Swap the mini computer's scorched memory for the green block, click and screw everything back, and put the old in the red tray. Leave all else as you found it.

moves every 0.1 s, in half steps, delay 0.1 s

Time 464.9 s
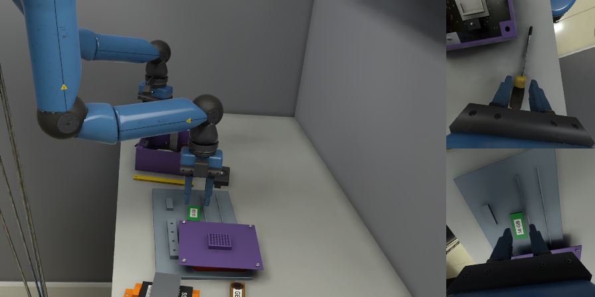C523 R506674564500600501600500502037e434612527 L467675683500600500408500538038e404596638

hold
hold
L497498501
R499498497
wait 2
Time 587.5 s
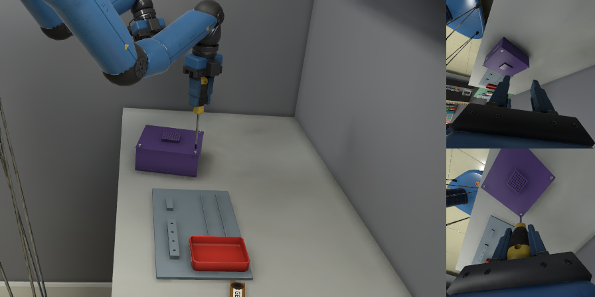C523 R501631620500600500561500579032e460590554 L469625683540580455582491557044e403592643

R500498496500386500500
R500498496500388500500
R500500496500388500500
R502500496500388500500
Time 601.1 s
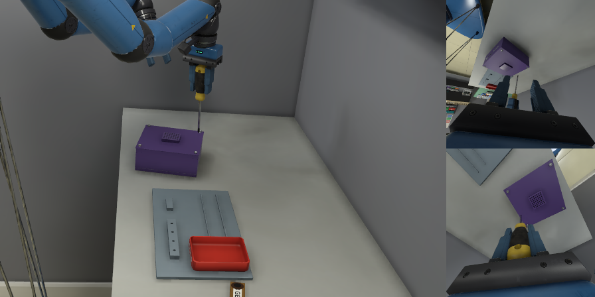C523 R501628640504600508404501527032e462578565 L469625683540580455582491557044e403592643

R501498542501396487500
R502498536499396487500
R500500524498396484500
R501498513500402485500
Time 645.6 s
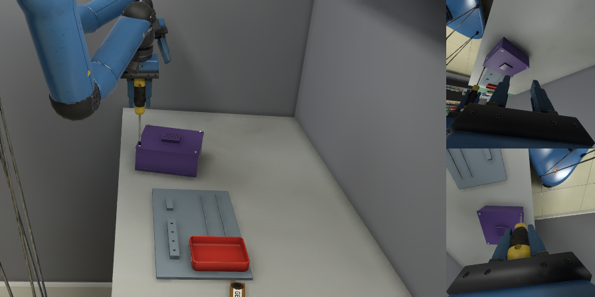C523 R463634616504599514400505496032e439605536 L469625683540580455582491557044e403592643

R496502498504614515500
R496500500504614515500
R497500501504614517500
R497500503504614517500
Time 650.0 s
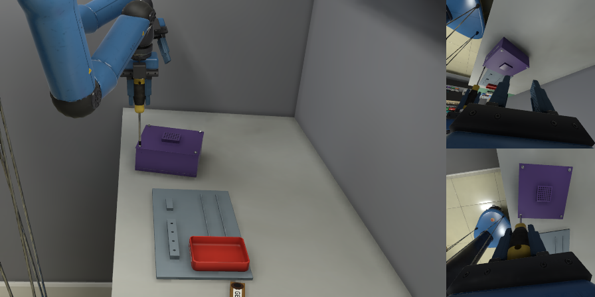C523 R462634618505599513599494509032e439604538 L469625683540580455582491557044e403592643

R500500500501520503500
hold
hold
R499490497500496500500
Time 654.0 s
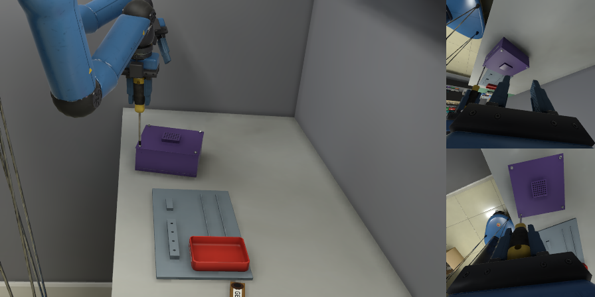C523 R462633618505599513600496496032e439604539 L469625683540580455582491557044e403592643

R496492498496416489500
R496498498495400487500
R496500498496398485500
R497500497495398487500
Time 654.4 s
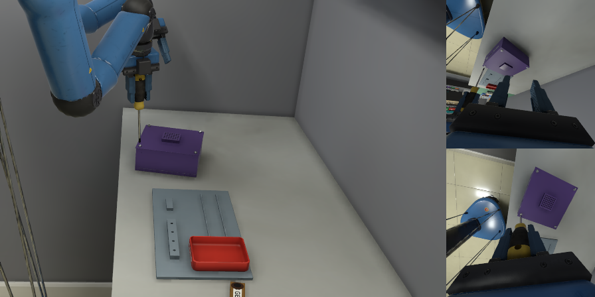C523 R462632618504599513582489556032e439604539 L469625683540580455582491557044e403592643

R498500495495398487500
R498500495497398488500
R498502495497404488500
R501510498497436492500
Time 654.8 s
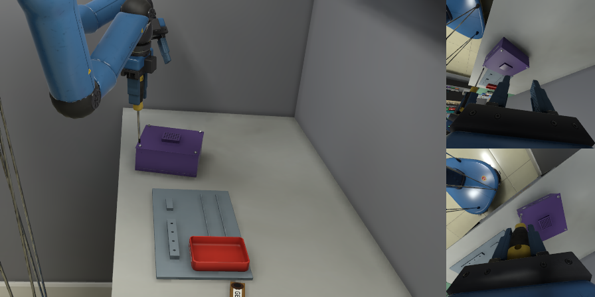C523 R461632617504599513519486597032e438604538 L469625683540580455582491557044e403592643

R501516503
R500512504501530503500
R500506504505574509500
R500506504505592513500
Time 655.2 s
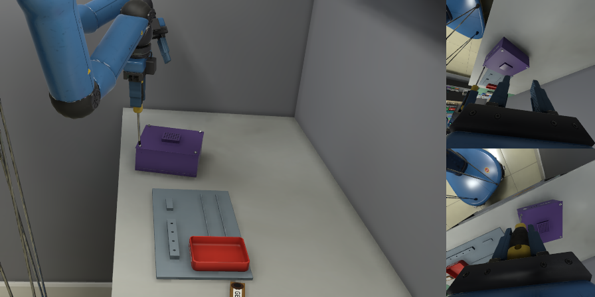C523 R461634617505599513517486598032e438604538 L469625683540580455582491557044e403592643

R501502503503588514500
R500502500501556509500
hold
hold
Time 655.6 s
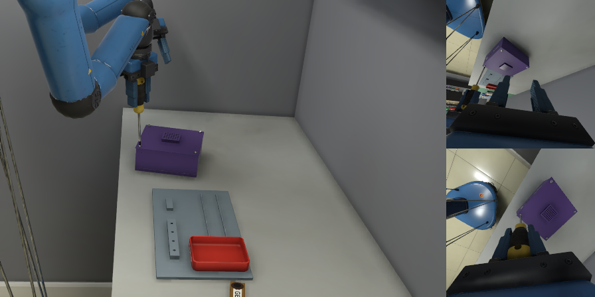C523 R462634618505599513564487576032e438604538 L469625683540580455582491557044e403592643

hold
R500502500500534504500
R502502501502570510500
R502502501503582512500
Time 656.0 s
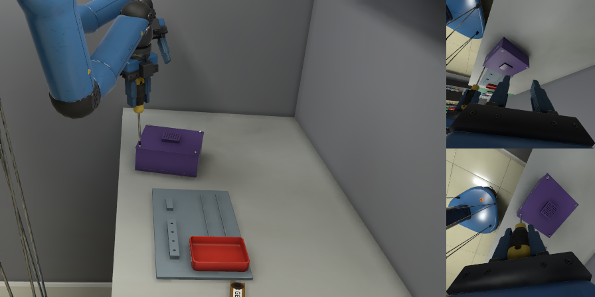C523 R462634618505599514577487563032e438604538 L469625683540580455582491557044e403592643

R502502501503576512500
R502502501501548507500
hold
hold
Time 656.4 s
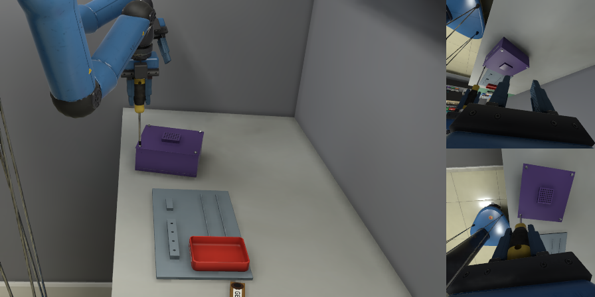C523 R462634618505599513597492524032e439604538 L469625683540580455582491557044e403592643

hold
R500502500502534505500
R503502499502564510500
R502502501501546507500
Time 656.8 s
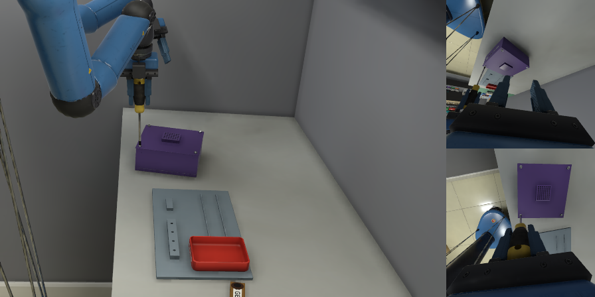C523 R462634618505599513600494506032e439604538 L469625683540580455582491557044e403592643

R500500500501516503500
hold
R498500499500502500500
hold
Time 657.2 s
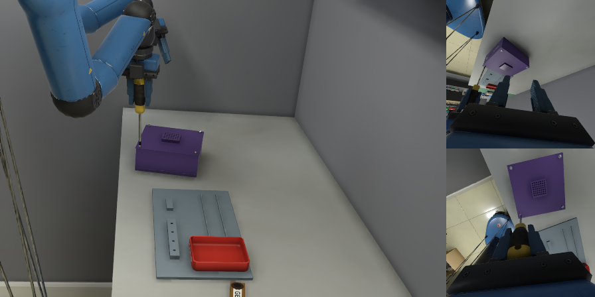C523 R463634618504599513600496493032e439604538 L469625683540580455582491557044e403592643

R498498499500500500500
R499490497500496500500
R499482497500484500500
R497484497498450495500
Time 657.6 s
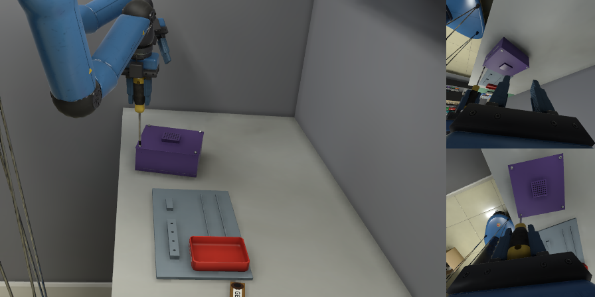C523 R462633618504599513600496496032e439604538 L469625683540580455582491557044e403592643

R496492498497416488500
R494498498495400487500
R496500498495398487500
R497500497495398487500
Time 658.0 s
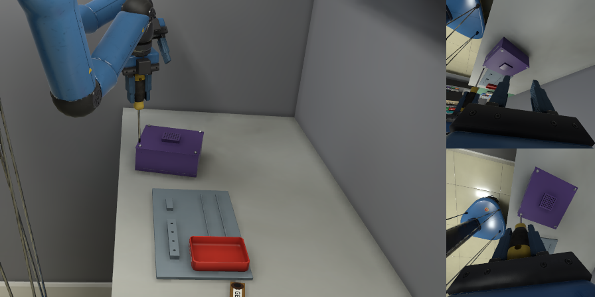C523 R462632617504599513582489556032e439604539 L469625683540580455582491557044e403592643

R497500497495398487500
R498500495497398488500
R500502496497404488500
R501510498498436490500
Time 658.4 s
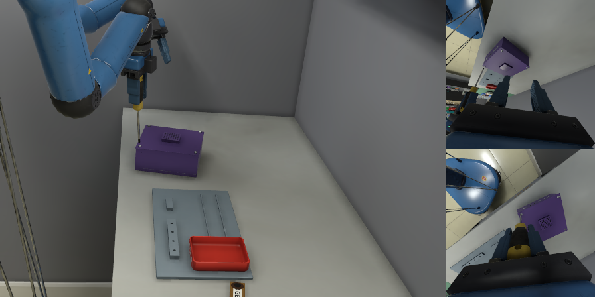C523 R461632617504599513519486597032e438604538 L469625683540580455582491557044e403592643

R500516500
R501512503501530503500
R500506504504574511500
R502506505505592513500
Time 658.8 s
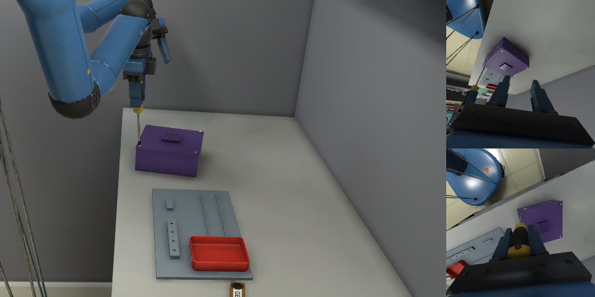C523 R461634617505599513517486598032e438604538 L469625683540580455582491557044e403592643

R502506505505590513500
R500506504503558508500
R500502500
hold
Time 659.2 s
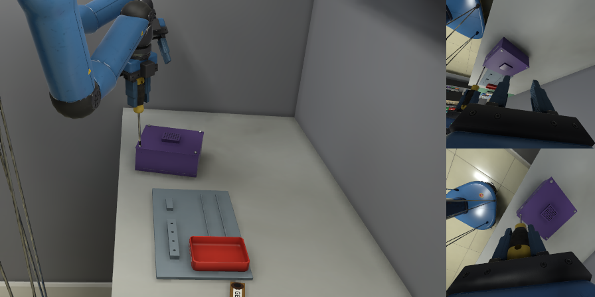C523 R462634618505599513564487576032e438604538 L469625683540580455582491557044e403592643

hold
R500502500502534505500
R502502501502570510500
R502502501503582512500
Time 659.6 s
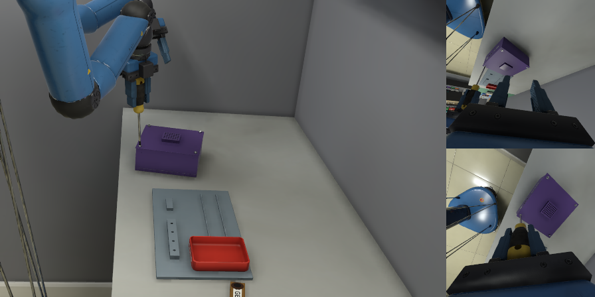C523 R462634618505599514577487563032e438604538 L469625683540580455582491557044e403592643

R502502501503576512500
R502502501501548507500
hold
hold
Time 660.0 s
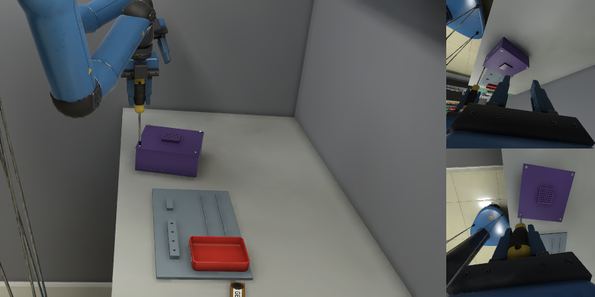C523 R462634618505599513597492524032e439604538 L469625683540580455582491557044e403592643

hold
R500502500502534505500
R502502501502564510500
R502502501501548507500
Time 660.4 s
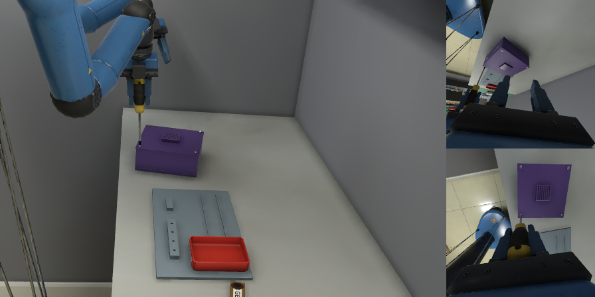C523 R462634618505599513600494507032e439604538 L469625683540580455582491557044e403592643

hold
hold
hold
R499490497500496500500
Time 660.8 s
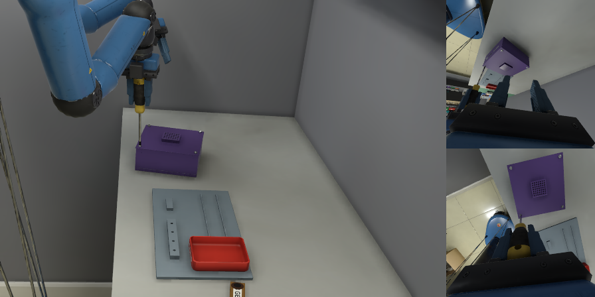C523 R463634618505599513600496493032e439604539 L469625683540580455582491557044e403592643

R497482497501484498500
R497484497498450495500
R496492498496414489500
R496498498495400487500
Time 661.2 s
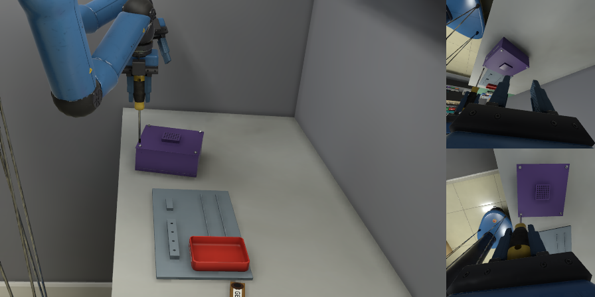C523 R462632618504599513598493520032e439604539 L469625683540580455582491557044e403592643

R494500498496398485500
R497500497495398487500
R498500495495398487500
R500500496497398488500
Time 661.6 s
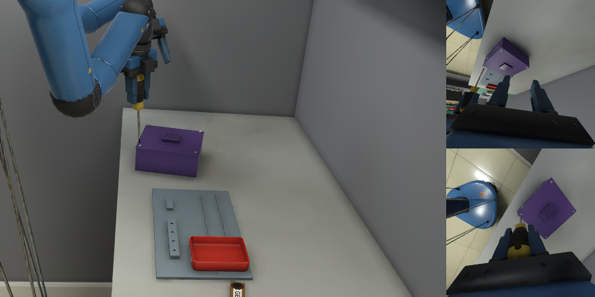C523 R461632617504599513555487583032e439604538 L469625683540580455582491557044e403592643

R500502496497404488500
R499510497497436492500
R499516502
R500510504501530503500
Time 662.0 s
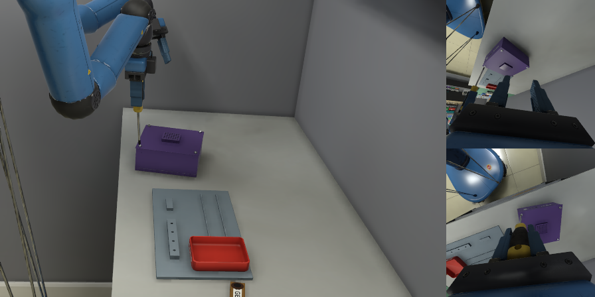C523 R461634617504599513500487599032e438604537 L469625683540580455582491557044e403592643

R500506504505574509500
R502506505506592511500
R502506505505590513500
R502506505503558508500
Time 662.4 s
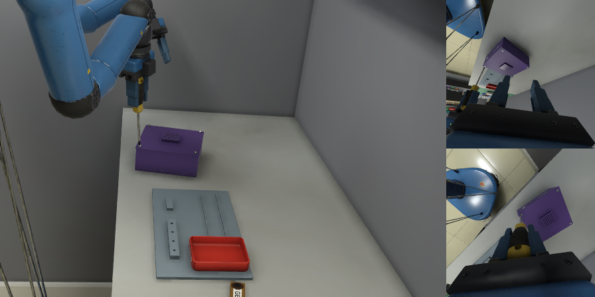C523 R461634617505599513550487586032e438604538 L469625683540580455582491557044e403592643

hold
hold
R500506500502502501500
hold
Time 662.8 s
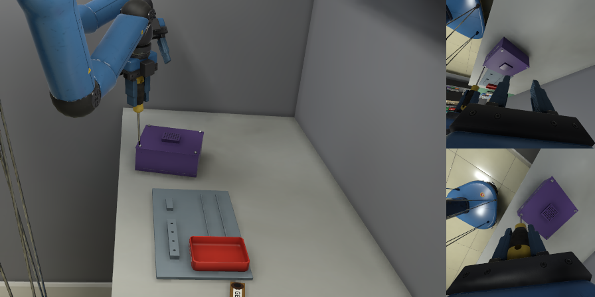C523 R461634617505599512564488576032e438604539 L469625683540580455582491557044e403592643

R501506503502508501500
R503506503502536505500
R503506503505566509500
R503506503506580511500
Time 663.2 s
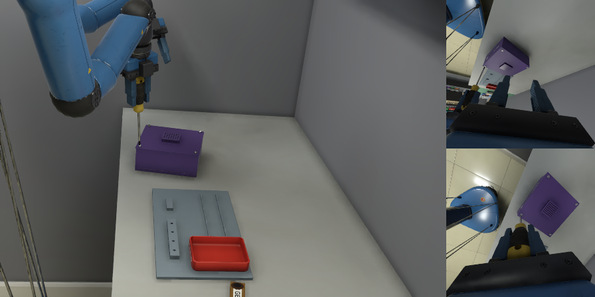C523 R462634618505599512577489563032e439604539 L469625683540580455582491557044e403592643

R503506503504578511500
R501506503503550508500
R500502500
hold
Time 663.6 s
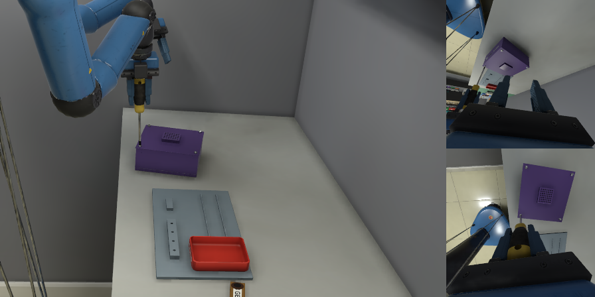C523 R462634618505599513597492524032e439604539 L469625683540580455582491557044e403592643

hold
R500502500502534505500
R502502501502564510500
R502502501501548507500
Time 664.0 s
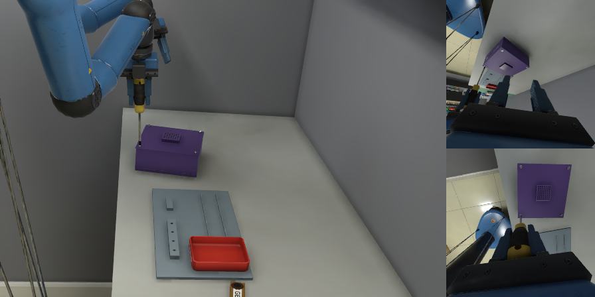C523 R462634618505599513600494507032e439604538 L469625683540580455582491557044e403592643

hold
hold
hold
R499488497501492498500
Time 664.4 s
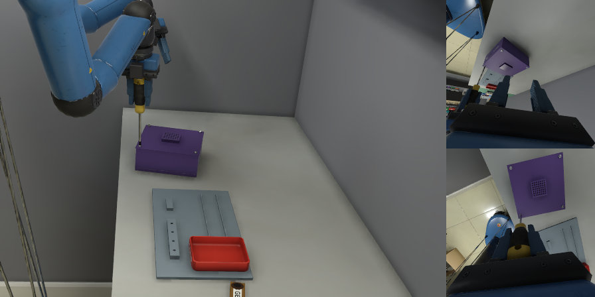C523 R463634618505599513600496493032e439604539 L469625683540580455582491557044e403592643

R497474497499476497500
R495472496497438492500
R495478496497402488500
R495488496496388485500
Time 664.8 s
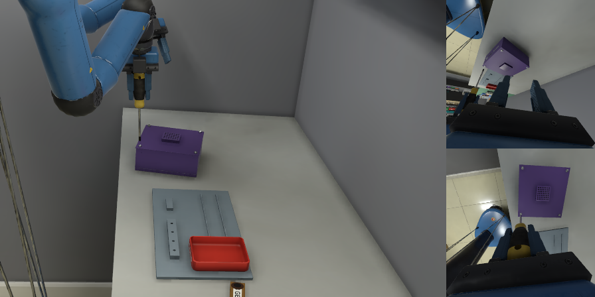C523 R462630617505599513596492527032e439604539 L469625683540580455582491557044e403592643

R497496497494386484500
R497500497494384484500
R497500497496384485500
R498500495496384485500
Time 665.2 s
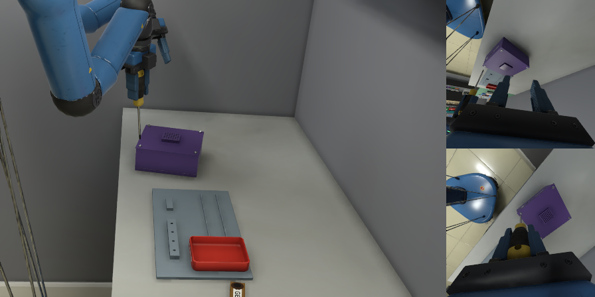C523 R461629617505599513540486591032e439604539 L469625683540580455582491557044e403592643

R501500494494386484500
R501500494494386484500
R502500494494384484500
R502500494494384484500
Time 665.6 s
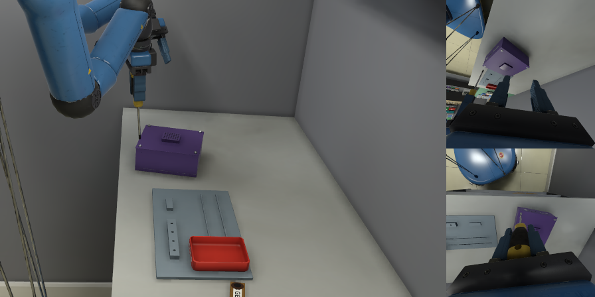C523 R461629616505599513455490589032e438604538 L469625683540580455582491557044e403592643

R503498497496384485500
R503498499496384485500
R503500499494386484500
R504500500494386484500
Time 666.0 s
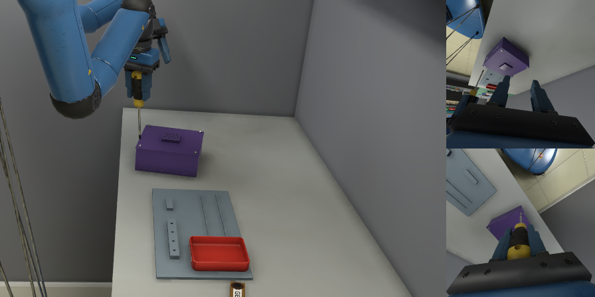C523 R462629615504599514402501521032e439604537 L469625683540580455582491557044e403592643

R504498500494384484500
R504498502496384485500
R504498502496384485500
R503498503494384484500
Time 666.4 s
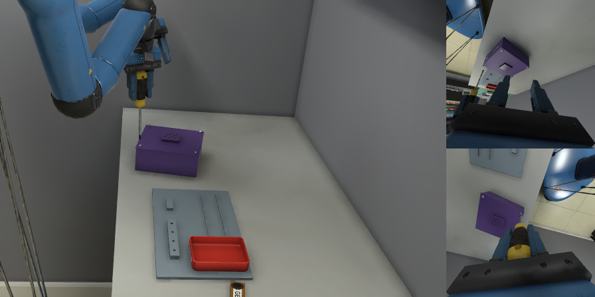C523 R463629616504599513422512439032e439604538 L469625683540580455582491557044e403592643

R501498503494384484500
R500498504496384485500
R500498504497392486500
R499498502498434490500
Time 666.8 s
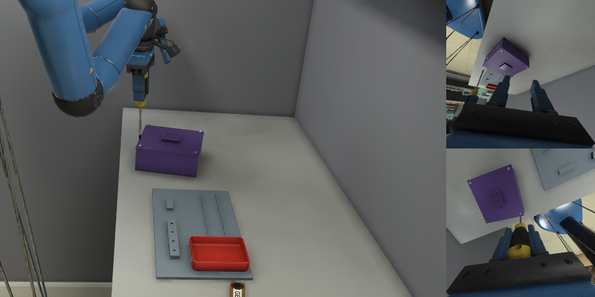C523 R463629616504599513499513401032e439604539 L469625683540580455582491557044e403592643

R500498500499478497500
R500500500500496500500
hold
hold
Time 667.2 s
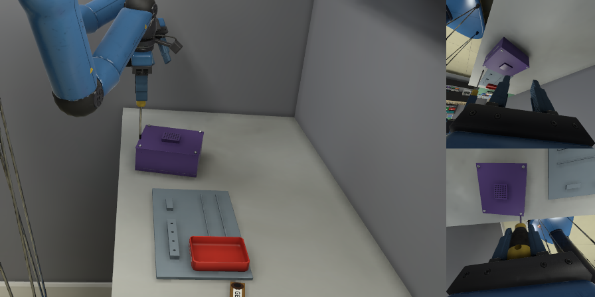C523 R463629617504599513519512403032e439604539 L469625683540580455582491557044e403592643

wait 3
R500512500
R500524500
R501528503
R501522503502508501500
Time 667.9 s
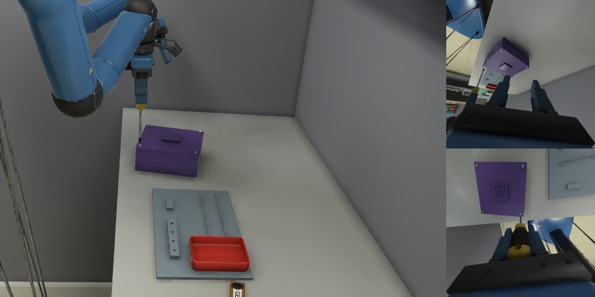C523 R463632617504599513518512402032e439604538 L469625683540580455582491557044e403592643

R500512500503550508500
R500508496503584512500
R499506497502562510500
R500506500500526504500
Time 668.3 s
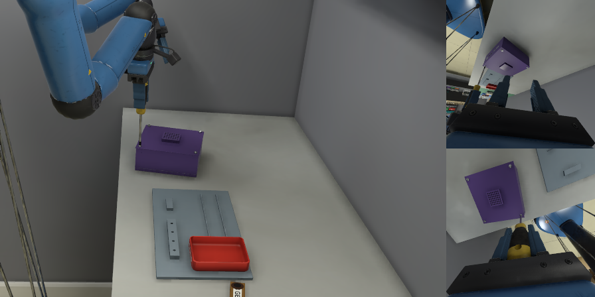C523 R464634617504599514485514402032e439604537 L469625683540580455582491557044e403592643

R500506500
hold
R499506497499508502500
R499506497502536505500
